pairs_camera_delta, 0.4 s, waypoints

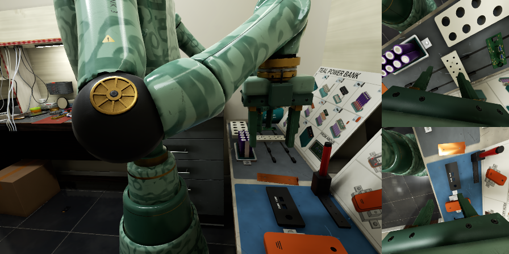R 156 25 388, 6 94 33, 99 -1 -16, 57. L 282 -1 774, 5 94 33, 76 -25 60, 60. Base. Camera 338, -6 -94 -33

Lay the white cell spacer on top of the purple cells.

R: position x=+0 y=+0 z=+0 | L: position x=+23 y=+6 z=+16 rotation rx=-1.3 ry=-26.8 rz=-9.7 | base forward=+0 left=+0 turn_left=+0.0
